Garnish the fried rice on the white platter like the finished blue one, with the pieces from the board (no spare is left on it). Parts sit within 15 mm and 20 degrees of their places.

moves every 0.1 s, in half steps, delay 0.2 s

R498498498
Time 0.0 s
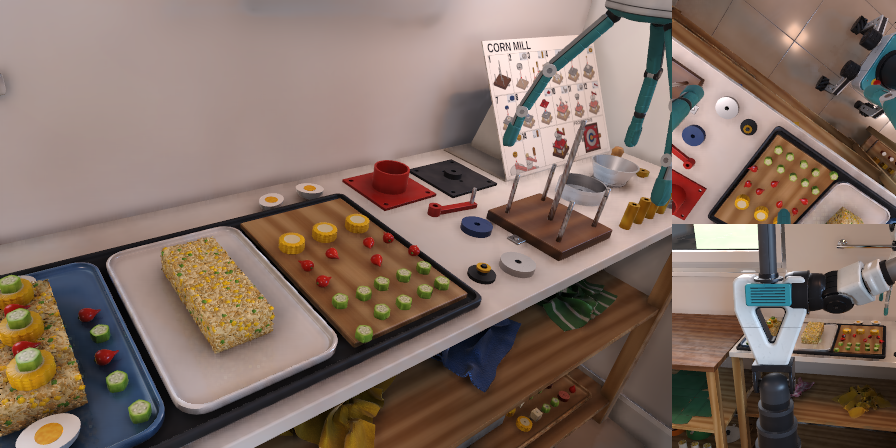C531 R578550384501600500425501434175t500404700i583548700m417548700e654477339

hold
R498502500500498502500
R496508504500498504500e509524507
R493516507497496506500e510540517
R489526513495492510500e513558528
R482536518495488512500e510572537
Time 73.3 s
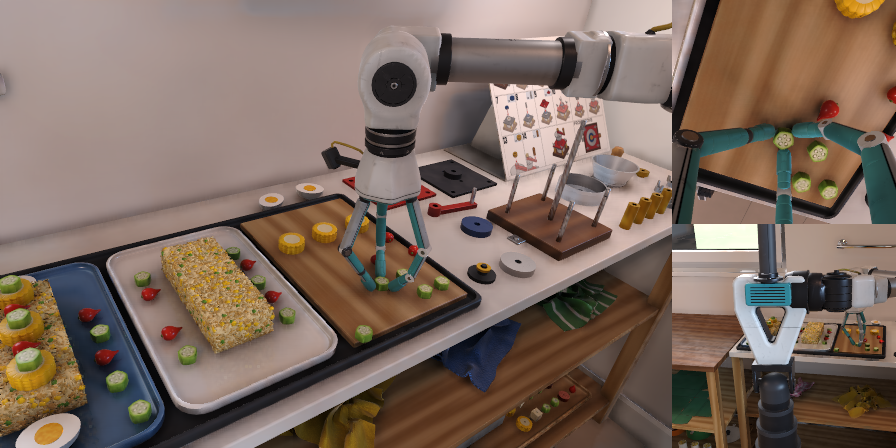C531 R525607395509599505586490549020t500483699i514508700m486508700e606526391

Rt500502499i496498499m504498499
R500486498
R498462496
R477446490
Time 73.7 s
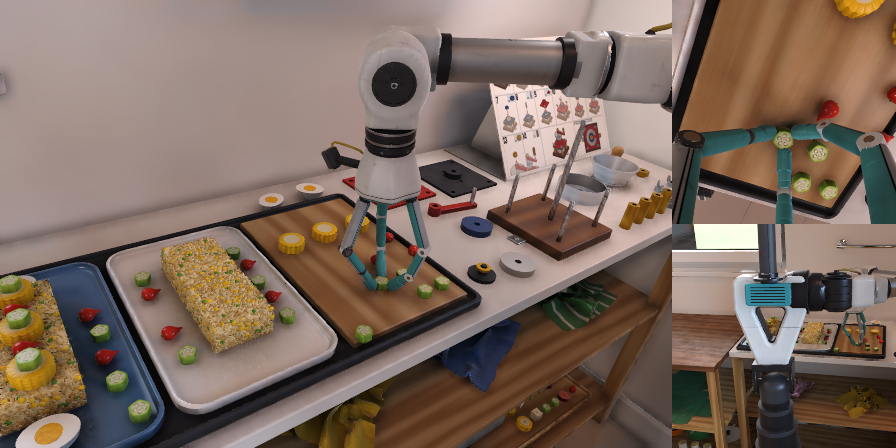C531 R525607395509599505586490549017t500484699i513507699m488507699e606525391

R442444478
R399454465502498500500e405490524
R366462456500494500500e367490526
R344466449
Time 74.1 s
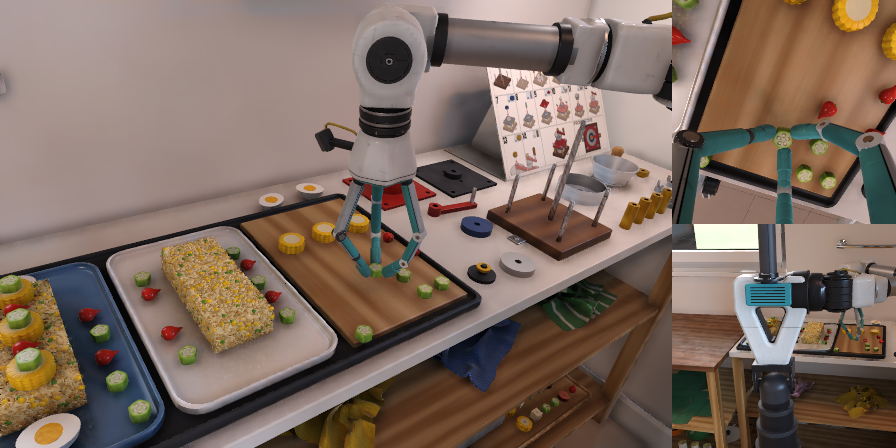C531 R518599393509599505586490549017t500484699i512507699m488507699e600524393

R337470445500494500500
R333476442502494500500
R331484440502492500500
R331490440
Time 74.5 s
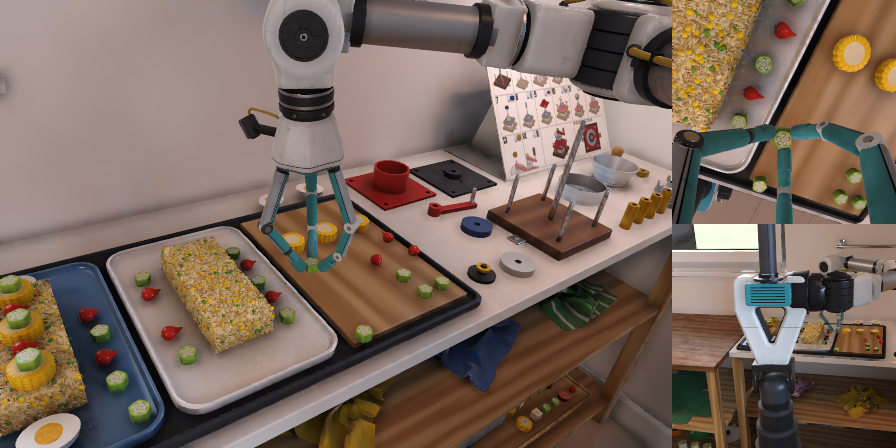C531 R496595386509599505585490552017t500484699i512507699m488507699e581523395

R331496442500494500500
R343502445500494502500
R366508454502494502500m502497499
R405528466
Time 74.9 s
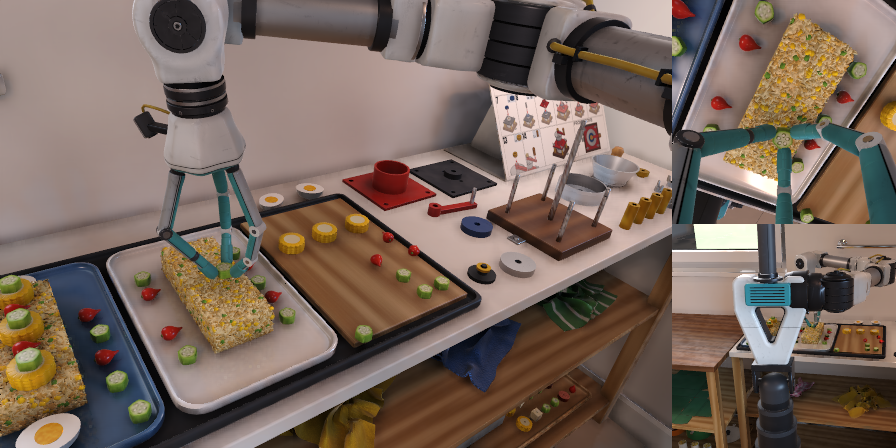C531 R466594377510599505583489555017t500484699i512507699m488507699e546523390

R448560482
R481578494
R498572498
R502548498
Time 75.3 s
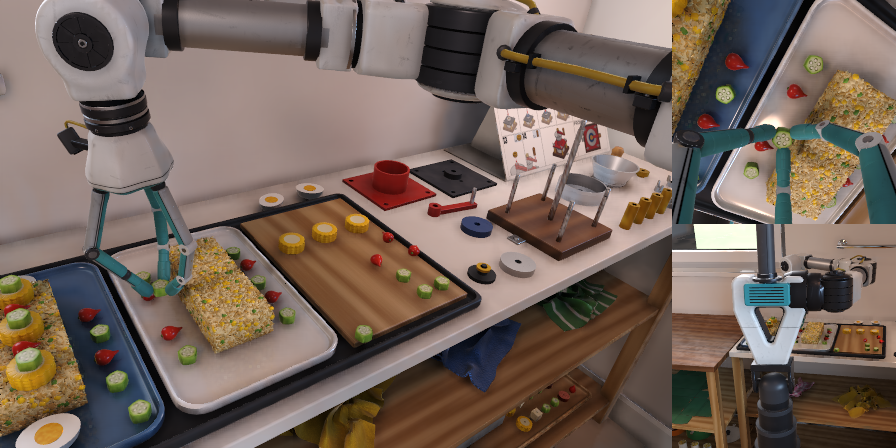C531 R455599373509599506582489556017t500484699i512507699m487506699e536524386

R502524498i498498499m503499499
hold
hold
hold
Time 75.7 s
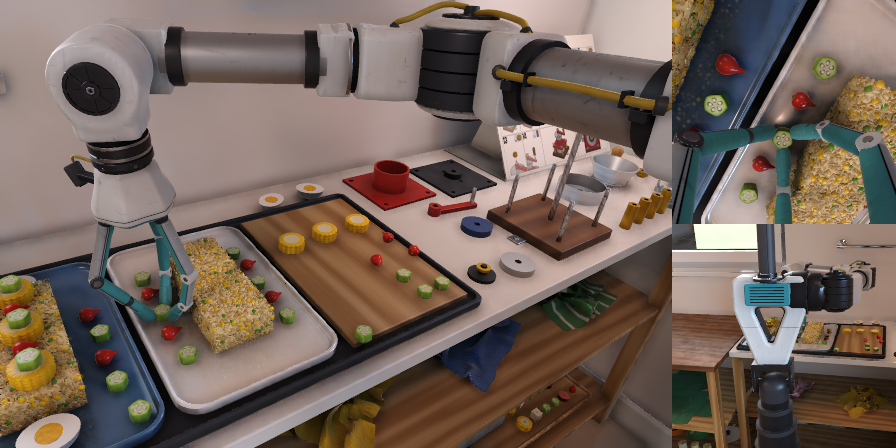C531 R455608373509599506582489556017t500484699i512507699m488507699e535529385

hold
Rt500501500i499499500m501499500
Rt500499500i500501500m500499500
Ri501501500m499500500
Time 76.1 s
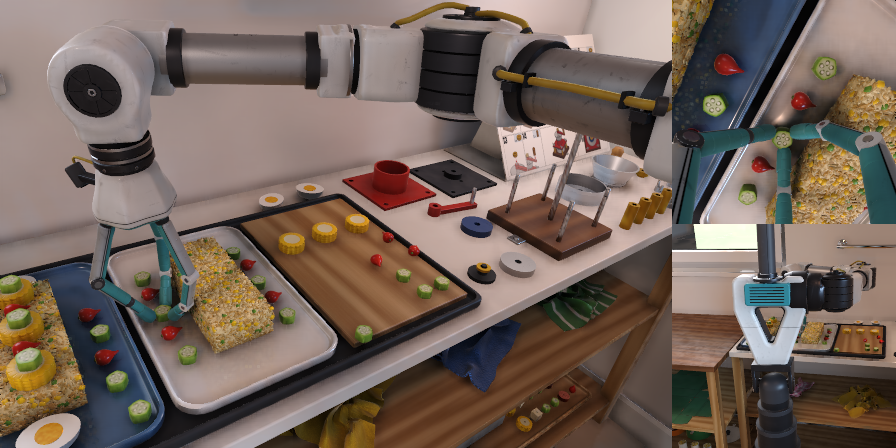C531 R455608373508599506582490556017t500484699i512506699m488507699e536529385

Rt500498500i501501500m499501500
Rt500499500
Ri501500500m499501500
R498480496t500501500i502501500m498501500
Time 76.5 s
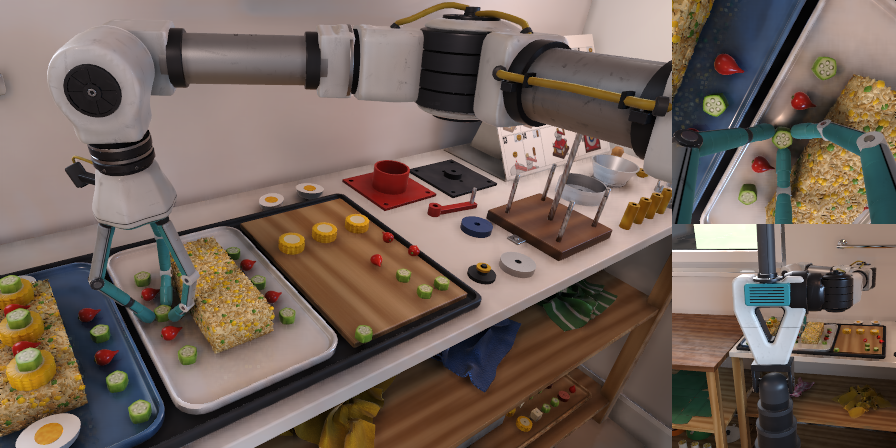C531 R455608373508599506582490556020t500482699i514507699m486508700e536529385

R498450496
R512424503t500500501i501501500
R540418518498498502500t500499500
R577428536i500501500
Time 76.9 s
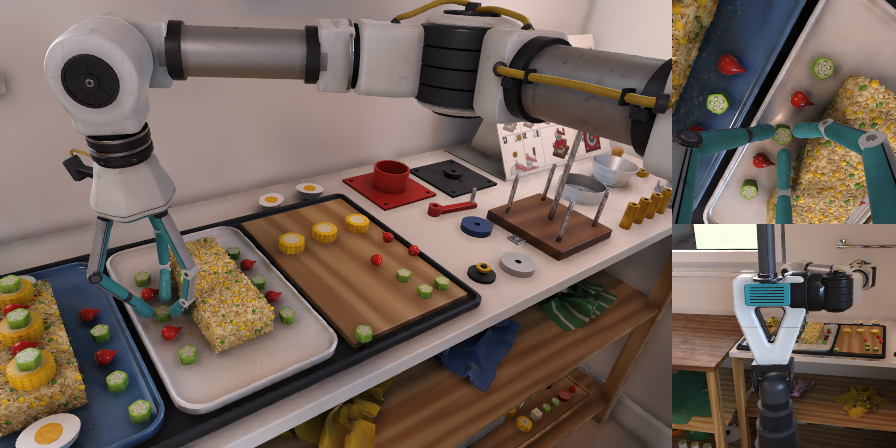C531 R454604373508599506582490556022t500483699i515508699m485509700e536528385

R609440556496496504500
R630454566496498504500
R641466571496498504500
R645478574496498504500
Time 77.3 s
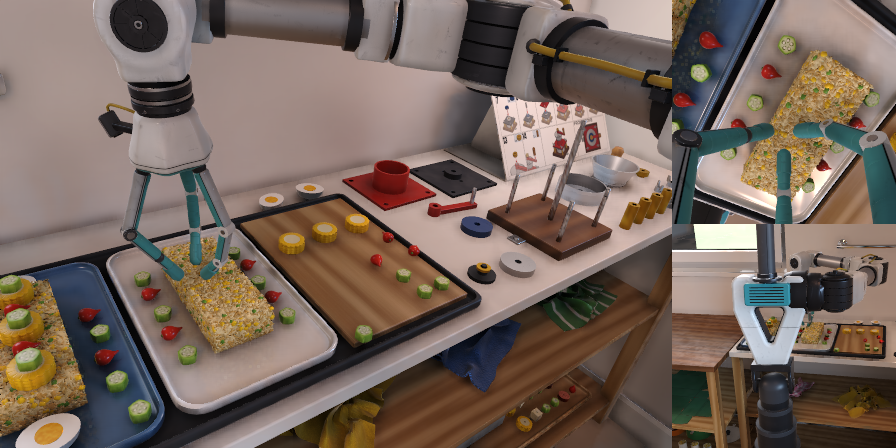C531 R469592381506600505581492558023t500482699i515509700m485509700e552522392

R647486574496496504500
R647496574496496504500e662496505
R647504574496496504500
R645516572498498504500
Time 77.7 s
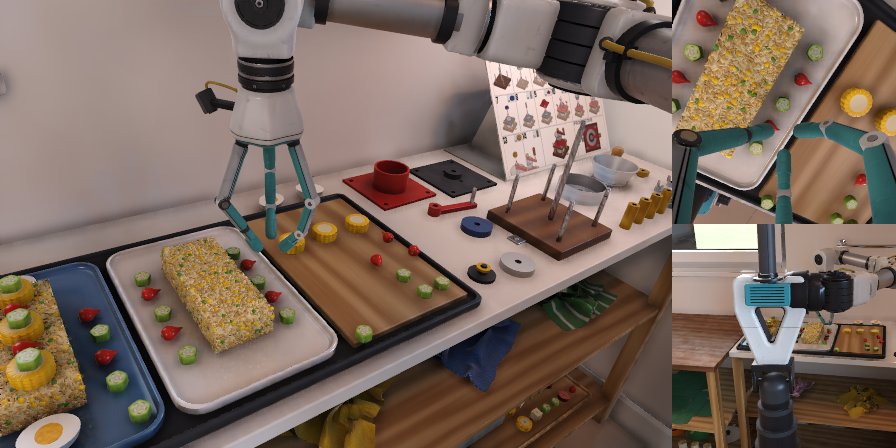C531 R489590391504600503581495559023t500482699i515509700m485509700e571522395

R643526571498498504500
R630536564498498504500
R609544554498498504500
R575538536498498502500
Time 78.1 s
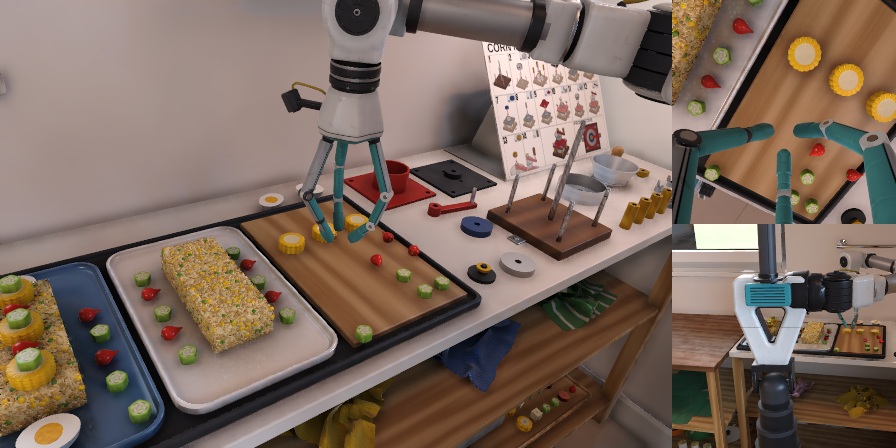C531 R512593403501600501580498560023t500482699i515509700m485509700e596522393

R542526519
hold
R504502500
hold
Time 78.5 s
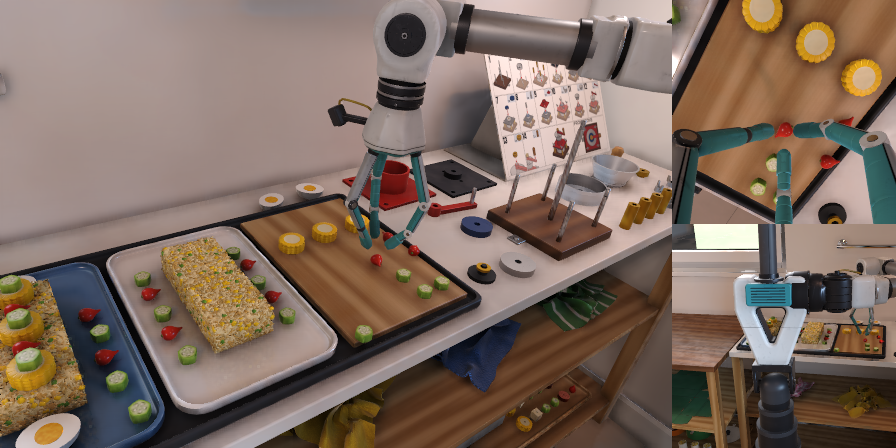C531 R524599409500600500579500561023t500482699i515509700m485509700e610524390

hold
R498520498t500498500i503501500m498501500
R498542498
R500550496i502501500m498501500
R500542498
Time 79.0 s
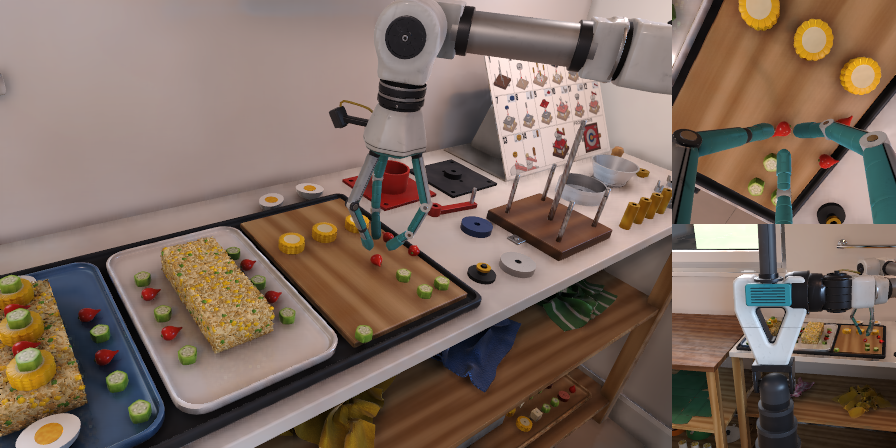C531 R524600409500600500579500561025t500481699i517510700m484509700e610525389

hold
R500510498
hold
hold
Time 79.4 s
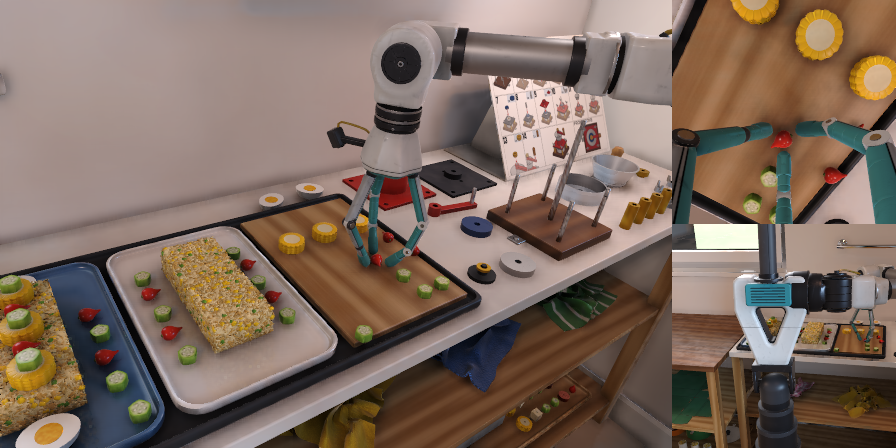C531 R524607409500600500579500561028t500480699i518510700m482510700e610526389

hold
Rt500502500i497499500m503499500
Rt500504500i496498500m505497500
Rt500504500i496498500
Rt500504500i496497500m505497500
